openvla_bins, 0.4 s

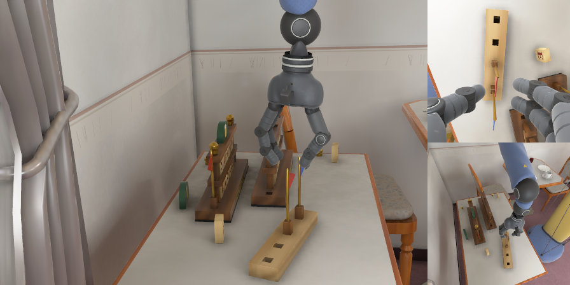R 158 27 1070, -2 94 33, -90 -17 41, 39, tips 0 -32 176, 15 30 178, -15 30 178. Base. Camera 541, -5 -95 -29

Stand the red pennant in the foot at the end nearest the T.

130 136 130 127 127 126 46 128 131 127 128 126 127 128 126 127 128 128 128
